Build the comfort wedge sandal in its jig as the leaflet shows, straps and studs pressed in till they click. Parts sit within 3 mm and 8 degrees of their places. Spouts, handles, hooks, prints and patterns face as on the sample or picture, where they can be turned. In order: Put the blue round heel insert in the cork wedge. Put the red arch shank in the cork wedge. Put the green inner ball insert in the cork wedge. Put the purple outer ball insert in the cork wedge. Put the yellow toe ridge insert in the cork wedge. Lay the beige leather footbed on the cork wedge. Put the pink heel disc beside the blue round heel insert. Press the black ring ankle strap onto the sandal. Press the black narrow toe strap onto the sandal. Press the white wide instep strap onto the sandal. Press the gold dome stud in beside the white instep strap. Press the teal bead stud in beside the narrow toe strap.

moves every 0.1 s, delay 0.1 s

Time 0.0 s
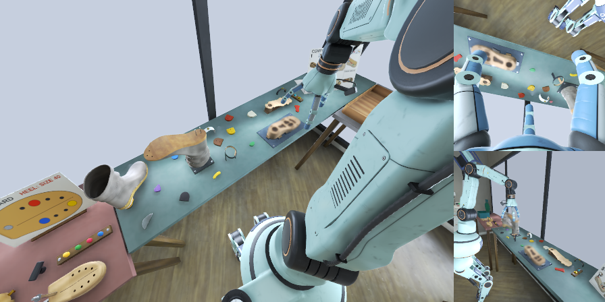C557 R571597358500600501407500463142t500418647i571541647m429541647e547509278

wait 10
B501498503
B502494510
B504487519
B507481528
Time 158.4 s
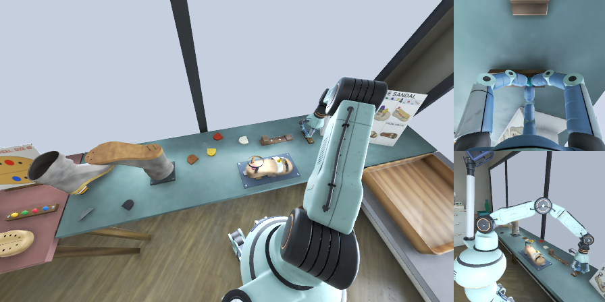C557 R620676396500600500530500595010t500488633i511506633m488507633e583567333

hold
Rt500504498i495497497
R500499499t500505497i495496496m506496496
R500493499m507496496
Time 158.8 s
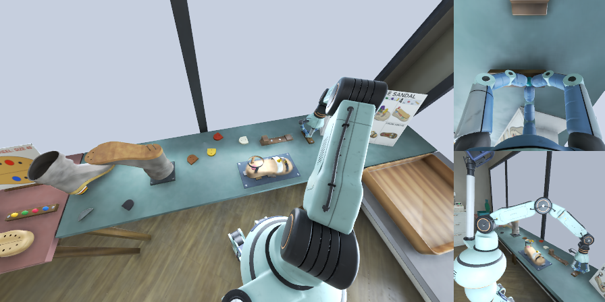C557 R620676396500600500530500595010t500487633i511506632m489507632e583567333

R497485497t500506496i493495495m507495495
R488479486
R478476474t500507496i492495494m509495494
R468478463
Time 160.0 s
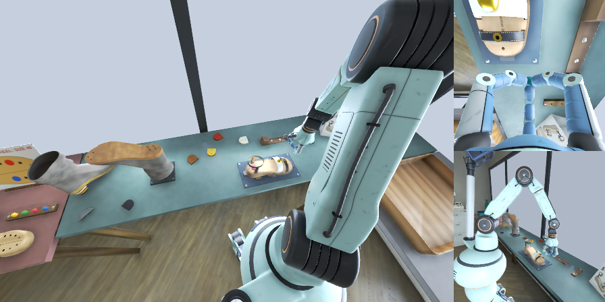C557 R584658355501600502530498595009t500487633i511506633m489507633e560525308

R477500473
R486504483t500509494i490493492m510493492
R493506492t500508495i491494494m509494494
R497504497
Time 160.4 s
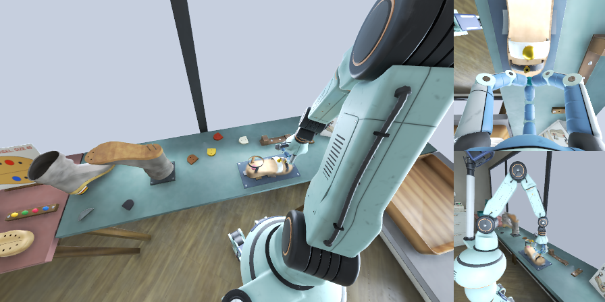C557 R573657343500600502530498595009t500487633i511506633m489507633e555520302

Ri491494493
hold
hold
hold
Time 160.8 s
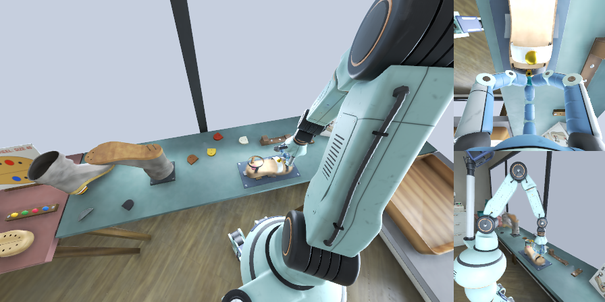C557 R572658342500600502530499595009t500487633i511506633m489507633e555520302

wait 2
R500505500
R500509500
R500511501
R500510500
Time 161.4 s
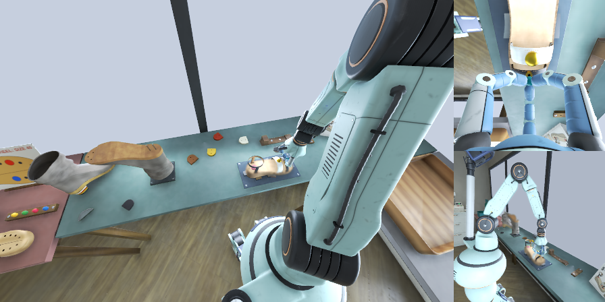C557 R572660342500600502530499595009t500487633i511506633m489507633e555521304

R500508500
R500505500
R500503500
Rt500509494i490493492m509493493
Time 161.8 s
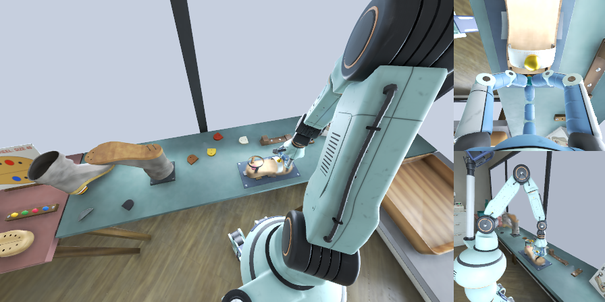C557 R572663342500600502530499595009t500487633i511506633m489507633e556523306

Rt500510493i489492491m511492491
Rt500510492i488492489m512491490
Ri488492490
hold
hold
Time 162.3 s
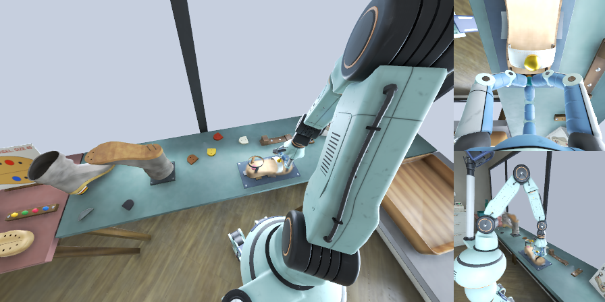C557 R573664342500600502530498595010t500487633i511506633m489506633e556523307

R500506500t500515489i483489484m517489485
R500510500t500517487i480487481m519487482
R500512500m520487482
R500514500t500517488i479488481m521488481
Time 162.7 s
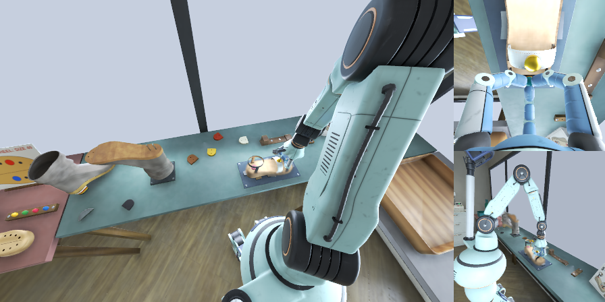C557 R573664342500600502530498595010t500487632i511506632m489506632e556523307

R500514500m521488482
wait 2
R500508501
R500502501
R500498500
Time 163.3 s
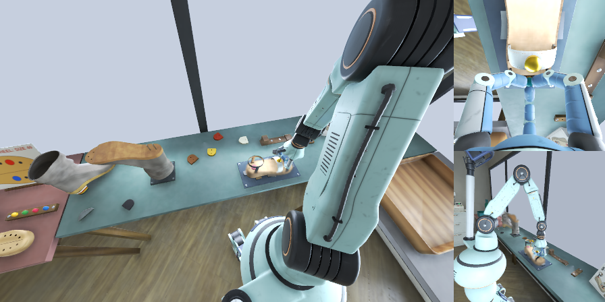C557 R573664342500600502530498595010t500487631i511506631m489507631e557523308

R500495500
R500495500t500515489i480489483m519488483
Rt500512491i484491487m516490487
hold
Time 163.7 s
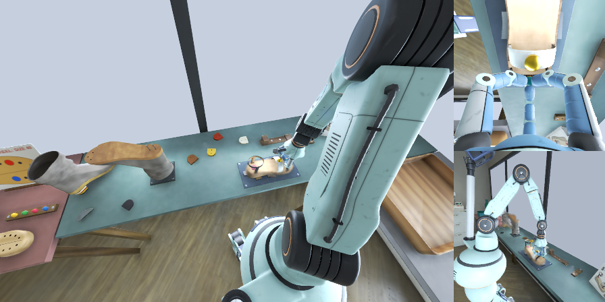C557 R572663342500600502530499595009t500488633i511506633m489507633e556522306

Ri484491486
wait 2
R500502500t500506496i491495494m508495494
R500504500t500501500i499500500m501500500
Rt500498500i502501500m498501500
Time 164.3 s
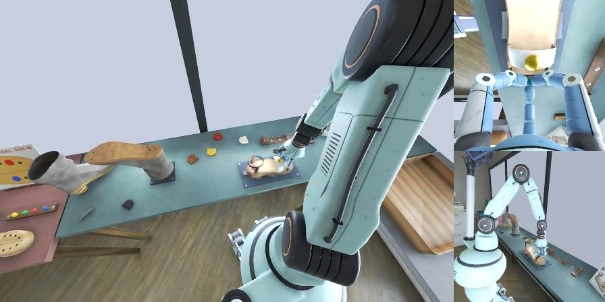C557 R573663342500600502530498595009t500487633i511506633m489507633e556523306

Rt500495500i504502500m496502500
R500501500t500488501i510506500m491505500
R500500500t500483500i515509500m485508500
R500493500m488507500
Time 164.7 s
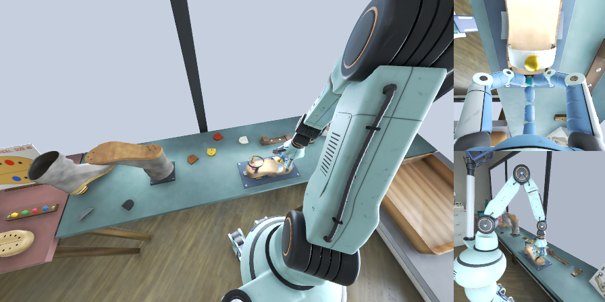C557 R573664342500600502530499595024t500479634i517510633m483510633e556523307

R500484500t500493499
R500472500
R500463500
R500462500
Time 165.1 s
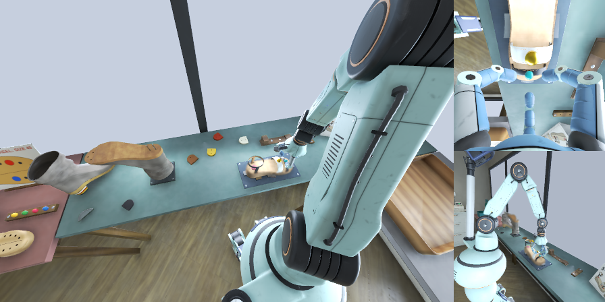C557 R572655342500600502530498595046t500469633i527516633m474515633e553517297

R500468500
R500478500
R500487500
R500494500
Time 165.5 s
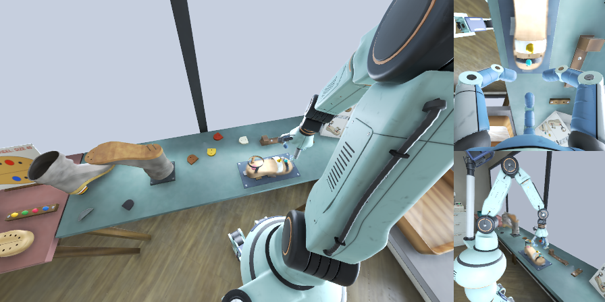C557 R572643342500600502530498595046t500469633i527516633m473516633e551513290

hold
hold
hold
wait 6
R500500500500500499500
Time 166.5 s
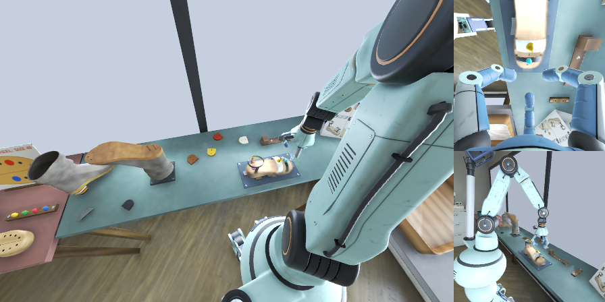C557 R572641342500600502530499595046t500469633i527516633m473516633e551513289

hold
hold
hold
hold
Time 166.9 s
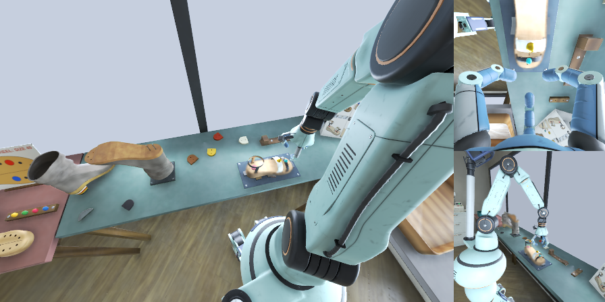C557 R572641342501600502530498595046t500469633i527516633m473516633e551513289

done
